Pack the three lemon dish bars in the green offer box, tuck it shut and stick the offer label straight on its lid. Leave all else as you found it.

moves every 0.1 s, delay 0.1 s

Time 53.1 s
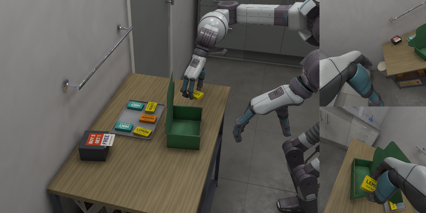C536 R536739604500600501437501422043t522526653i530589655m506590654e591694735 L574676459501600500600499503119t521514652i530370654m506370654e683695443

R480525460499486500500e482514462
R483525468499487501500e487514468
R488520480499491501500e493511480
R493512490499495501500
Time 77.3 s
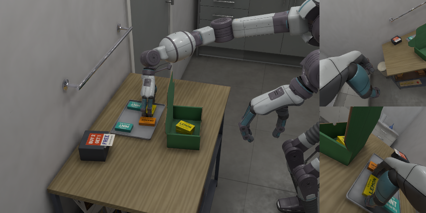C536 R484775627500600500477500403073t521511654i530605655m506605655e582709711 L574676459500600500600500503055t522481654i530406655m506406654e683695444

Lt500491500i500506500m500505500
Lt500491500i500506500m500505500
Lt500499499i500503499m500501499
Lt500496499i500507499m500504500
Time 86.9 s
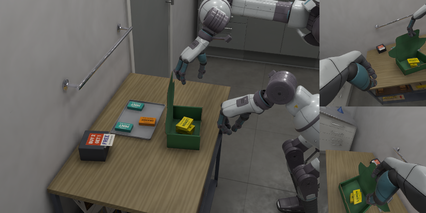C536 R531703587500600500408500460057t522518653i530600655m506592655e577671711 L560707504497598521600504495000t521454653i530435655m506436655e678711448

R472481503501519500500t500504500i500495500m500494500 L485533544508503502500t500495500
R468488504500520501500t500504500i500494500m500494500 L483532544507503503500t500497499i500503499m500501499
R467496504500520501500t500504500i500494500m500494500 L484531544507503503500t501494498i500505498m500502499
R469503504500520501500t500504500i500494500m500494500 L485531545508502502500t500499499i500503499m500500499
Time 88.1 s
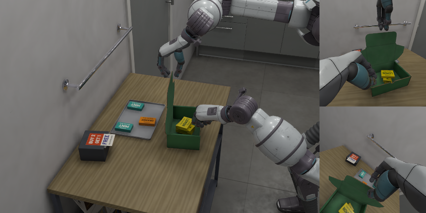C536 R510701590500600500401500515019t521534654i530577655m506570655e572664694 L544744560494586551598515486000t521450653i530435655m506437654e661751473

Rt500506499i500493499 L498518525505501502500
Rt500505500i500494500 L499510515
Rt500504500i500495500m500499500 L500504506
Rt500504500i500495500
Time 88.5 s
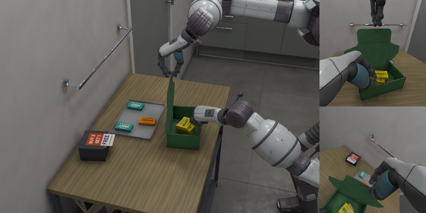C536 R510701590500600501401500515006t522540653i530569655m506565654e572664694 L543750570493583556597517486000t521450653i530435655m506437654e661758480

Rt500505500i500496500
Rt500505500i500497500
Rt500505500
R500501500t500505500 L501503500
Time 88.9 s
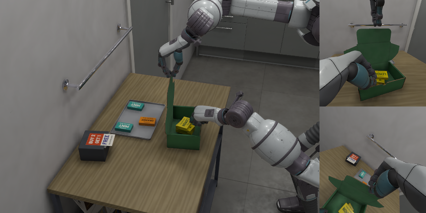C536 R510701589500600500401500515000t522546653i530565655m506565654e572664695 L543750570493583556597517486000t521450653i530435655m506437654e661759481

R500504500t500505500 L502508502
R501508500t500501500 L502512503500501500500
R501511500t500504498i500496498m500498499 L501514502
R504512500499500500500 L501513501
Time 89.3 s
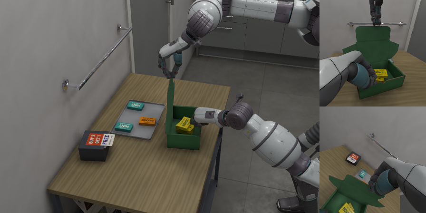C536 R510703589500600500401500515000t522549653i530565655m506565654e572665695 L544753571494583556597517485000t521450653i530435655m506437654e662760481

R510510499t501508497i499494498m500498499 L501510501
R515510498500500500500t500503499i499498499m500503502 L500506500
R517512497t501507498i499495498m500502502e500504502
R518515497t501513496i500492497m500501502e500505502
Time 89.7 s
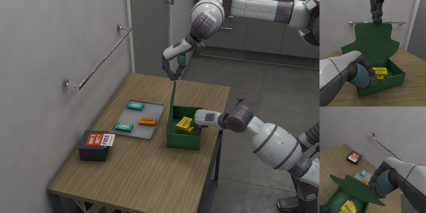C536 R514705589499600500401499515000t521549653i529564654m506559651e572667696 L544756571493583556597518485000t521450653i530435655m506436654e664761482

R518519497i500491497m500501502e500507503
R516523497e500508502
R514527497
R511528498t501512496
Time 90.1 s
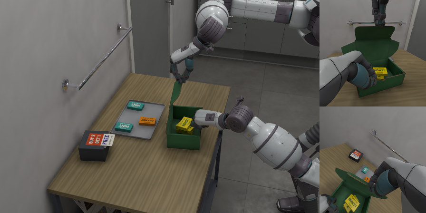C536 R522709588499600500401499515000t521549653i530562654m506558651e573668697 L544756571493583556597518485000t521450653i530435655m506437654e664761482

R508527498t501507498i500495498m500503502
R504527499t501505499i500496499m500503503
R501527499i500497499m500504502
R497527500t501506498
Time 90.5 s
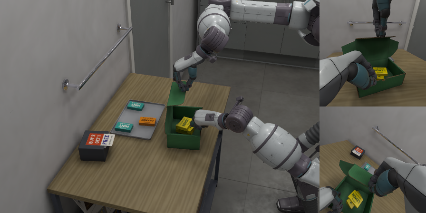C536 R525719587500600500401500515000t521549653i530562654m506561653e572674697 L544756571493583556597518485000t521450653i530435655m506437654e664761482

R495527500t501508498m500501500e500511500
R494526501t501509497i499496498m500499500e500510500
R494526501t501509497i499495498e501511502
R495524501t501510497
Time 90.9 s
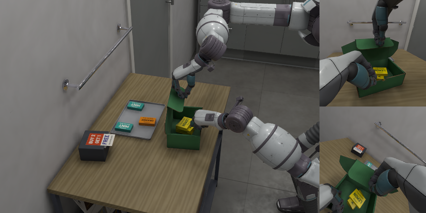C536 R523729588500600500401500515000t521550653i530563654m506562653e573678698 L544756571493583556597518485000t521450653i530435655m506437654e664761482

R496521500i499493497
R500513500t502511497m500500499
R507501501499500500500t501508497i500494497m500501500
R514489504498500500500t501501499i501499499m500502501 L500501500
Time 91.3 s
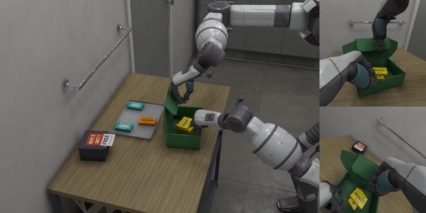C536 R523735588500600500401500515000t521551653i529564654m506561653e573682698 L544756571493583556597518485000t521450653i530435655m506437654e664761482

R519482508495500500500 L500498500
R521481515492500501500i500499500e509497532 L499493498501500499500
R521483523488500501500e514502543 L498485494502500498500
R519486530484500502500t500501500e521509555 L495479483505501497500
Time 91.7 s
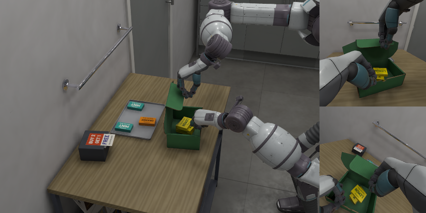C536 R530728591498600492401499515000t521550652i530565654m506562653e575681705 L544754570494582557597517485000t521450653i530435655m506437654e663760481

R517490536481500502500e529517563 L491477467510502495500
R513493539480500502500i500498499e537520568 L485479455513502494500
R510497540480500502500e543522568 L479482449515501493500
R504503541479500502500e549523565 L472486451514501492500
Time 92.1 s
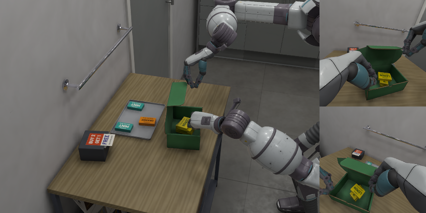C536 R537723604494594467401499515000t521549653i530564654m506562654e586687729 L539745557501574567598512485000t521450653i530435655m506437654e662755477

R497511543479500502500t501502499e553524561 L464490454513501491500t500498499i500502499
R490515544479499502500t501503499i499498499 L457492461511501492500
R488519544479499502500 L453496470510501492500
R485520541479500503500 L450498481509500494500t501497499i500503499
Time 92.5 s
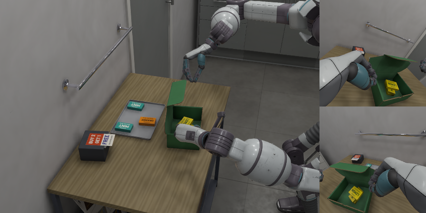C536 R536727620491581442401500514000t521549652i530564654m506562654e607696753 L525741540510560579599503485000t521450653i530435655m506437654e652752477

R480522538479500503500 L448500494508499497500
R471524531480500502500e533514520 L454502503506499499500
R460525524480500502500e518515508 L466503506504500500500
R461523516483501502500e506516499 L481503503
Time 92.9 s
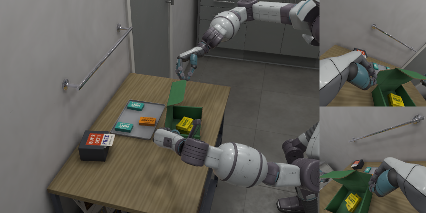C536 R527734633489562423401500514000t521549652i530564654m506563654e625702766 L506740539514550585599500484000t521450653i530436655m506437654e633749486

R470518510488501502500 L493502501500499500500
R483509505493501502500t500502500i500498500 L499500500
hold
hold
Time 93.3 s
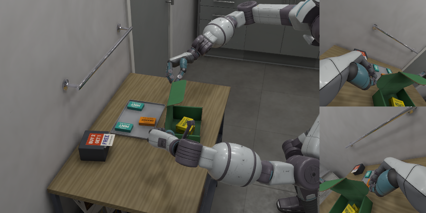C536 R516740637487550414401500514000t521549653i530565655m506563654e626707765 L502740539513550586599500485000t521450653i530436655m506437654e629748489

Rt501502499i500497499
hold
hold
hold
R500500497 L501500502
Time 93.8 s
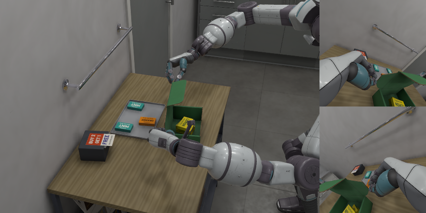C536 R516740637487550414401500515000t521549653i530564655m506563654e627708765 L502741539513550586599500485000t521450653i530436655m506437654e629748489

R500499495 L501500505
R500499490501499499500 L501500509
R501498487 L501500512
R502499487 L503501512
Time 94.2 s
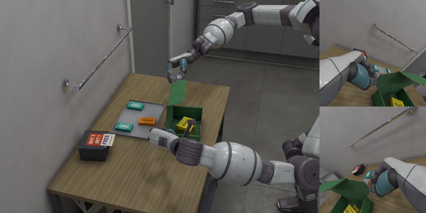C536 R516739635487550414401500515000t521549653i530564654m506563654e625708764 L503740541513550586599500485000t521450653i530436655m506437654e630749490

R505501490 L506502510500499500500
R508501490i500499500 L509502509i500501500
R511501489i500499500 L513502510t500497499
R512501489t502505499i500495499m500498500 L515501507i500503500m500503500
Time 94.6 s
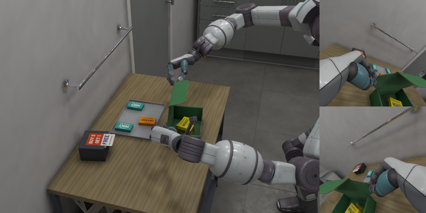C536 R518739631488550415401500514000t520549652i530563654m506563654e624710762 L505741545512550586599500486000t521450653i530436654m506437654e632751490

R515501488t502507498i500493498m500498499 L517502508t502495499i499507498m500504499
R517501486t503508498 L518502509t502494498
R517501486t502509498m500498499 L519502509t502492498i499507497m500503498
R515501485t502507498m500499499 L518502511m500502499
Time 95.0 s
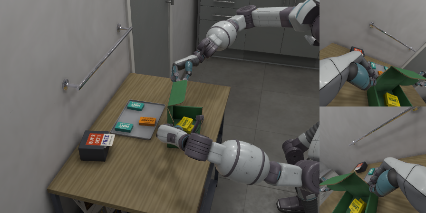C536 R523739628488551415401500514000t520549652i530562655m506562654e626713762 L511741546512550586599500486000t520451653i530438655m506439654e637753487

R512500483t502505499i499496499m499500500 L516501513t502494499i500505499
R508500480e493509492 L512501517
R504500479m500499500e490508490 L509501519
R501500479i500498499m500501500e488509487 L506501521t502497499i500502499m500498500
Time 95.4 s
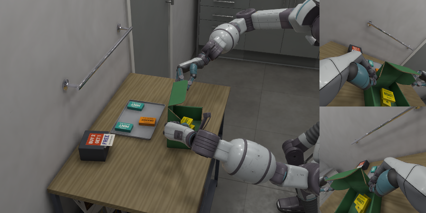C536 R528740621488550414401500514000t520549653i530562655m505562654e625717760 L518741551512550586599500486000t520450653i530437655m505439654e643755486

R499500479e488510486 L505500520i500500499
R498500480t502506498i500498498m500500499e489510486 L503501519t502496499i500501499
R498500484t502509497i500495497m500498499e490508488 L502500516t502492498i499504498m501501499
R500500493500501500500e496504495 L501500507499500500500t502491498i499506498
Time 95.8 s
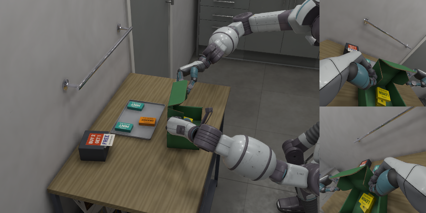C536 R528740613488550414401500514000t520550653i530563655m506563654e620721755 L520741559512550586599500486000t520450653i530436655m505437654e643757488

R501499505501503500500t503509497i500493497 L500499496498498500500t502491497i499507497m500502499
R501497519503505500500t502506498i499495498 L497496482497495500500t502490497m500502499
R501496529505507499500t502500500i500499500m501501500 L494496472495493500500t502498499i500503499m499500500
R498494534507508499500 L489494467493492500500t502500500i500501500m500499500
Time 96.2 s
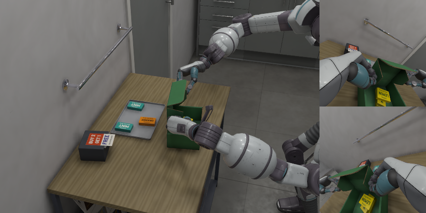C536 R528739614485552416402500518000t520552652i530563654m505562654e620721755 L519741558510552585599500489000t520448653i530436654m506437654e644756487

R492492534507509498500t501500500e507481514 L483491468493491500500
R481491529507507498500 L475490476493493500500t502497499i500503499m501501500
R473491522506505498500 L469491486494495500500t502491497i500507497m500503499
R474494512505503498500 L472495495495497500500t503487496i499510496m500504498
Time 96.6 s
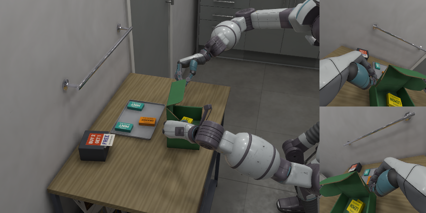C536 R525736628477559423404500529000t520550652i530564655m506564654e623714760 L512738545500559581600499500000t520449653i530435655m506436654e642750482

R481496506 L480497499497498500500i499509496
R491497502 L491498500t503488496
hold
Lt502492497i500507497m501502499
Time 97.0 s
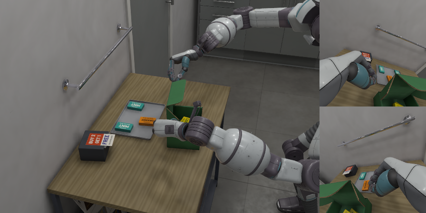C536 R516735632476563426405501531000t520550652i530564655m506564654e620712759 L503737544499563578600499502000t520448652i529436654m506438653e635747484

Lt501500499i501502499m500499500
Lt501501500i501501500
hold
L500500501t501500500i500501500
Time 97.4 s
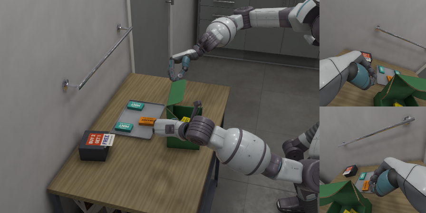C536 R516734632476563426405501531000t520550652i530564655m506564654e620712759 L504736544498563578600499503000t520449652i531436654m506437654e635747484

R500501497t501496500i500505500m499506501 L500500504t501505500i500495500m500494501
R499502492t501485501i500515501m499512501 L500501508t501516501i501484502m500488502
R499502485500499501500t501479501i501519501m500523501 L502501516500501501500t501522501i500480501m500476501
R499501479t501482501i499520500e487505488 L505501522500502501500t500519501i499480500m500481500
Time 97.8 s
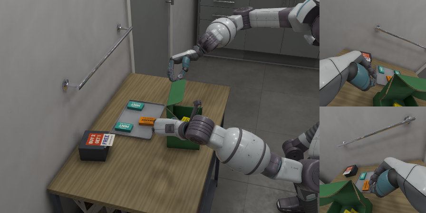C536 R516735630476563426405501531002t521546653i530569655m506569654e619713758 L504736546498563578600499503003t521455653i531431655m506432654e635748484

R502498475501498502500i499512499m500513500 L508499525500503502500m500487500
R504495475501497503500 L510496523499504502500t500504500i499494499m500495500
R503493477502494504500t500498500 L509493522499505504500t501501500i500499500
R502493480502493505500 L507493519499506505500i500501500
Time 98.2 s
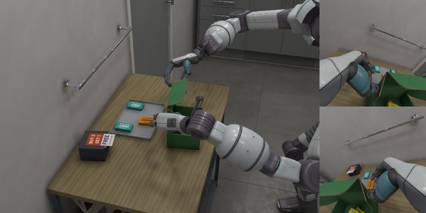C536 R517734621477563426404498528038t521529653i530588654m506588655e614715753 L507736555500563577600502499040t520472653i530411655m505412655e635750486

R506496484502495505500t501498500 L510497514500505505500t502500500
R513502488501498505500 L515502508501503506500
R520508492501499508500e509513501 L522507503501501508500
R525511494501500511500e515519503 L525511499502500511500t502500500
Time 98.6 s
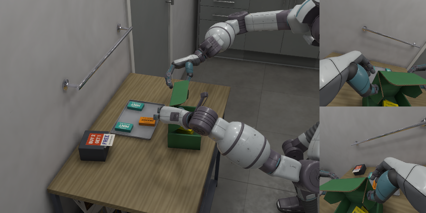C536 R519733615477564426403491522040t520528653i530588654m506588655e612717750 L511734560500564577599509493040t520472653i530412655m505411655e637752487

R526514496501500512500e518522504 L526513497502500511500
R526516497501500510500 L526517497502501509500
R525517497501498504500t501499500 L524517497500503504500
R524518497501495498500t501499500 L523519496499505499500
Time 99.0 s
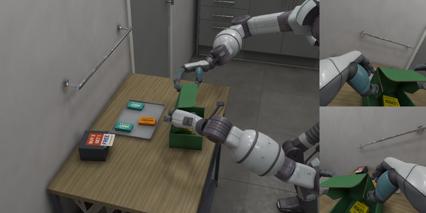C536 R529738613468561428405476521041t521527653i530589654m506588655e618724752 L521739559491562578597524493040t522472653i530412655m505411655e651759485

R522520499501491494500i500499500 L522520495498509494500t501501500i500501499
R520522500501488491500e505482514 L520523495497512491500
R516522501500489489500t501500500e501480512 L516522496497512490500
R512519500500491489500i500498501e499483508 L511519497497509490500
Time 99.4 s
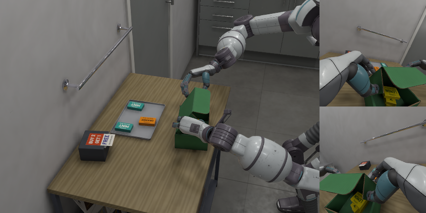C536 R539745612480564426402481511042t521527653i530589654m506588655e622723755 L530747557502564577597519482041t522473653i530411654m505411655e657758482

R502506500500495492500t501501500e495486504 L502506499498505492500
R492490501500498496500t500501500e491483501 L491490500t499499500
R484480503 L483480501
R481477505t499501500i500500499 L480477499
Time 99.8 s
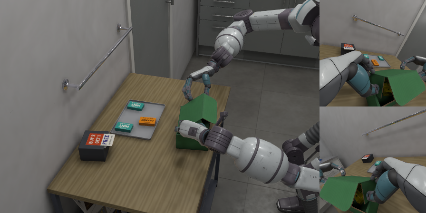C536 R541748612492565424400491503040t522527653i530588655m506588655e621717757 L532750556515565575596508473041t522473653i530412654m505411655e653755480

R483481510 L482481494
R488488514 L486488489
R494494514i500501500 L491494489
R498497510 L495496492
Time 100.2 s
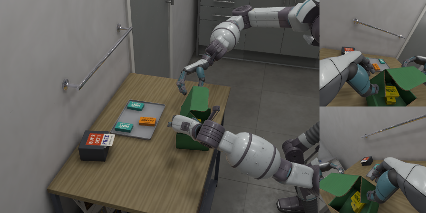C536 R534741616493565424400492503039t521528653i530587654m506588655e619711759 L525742554515565574596508473040t521472653i530412654m505411655e645751481

L499499496
hold
hold
R500500500
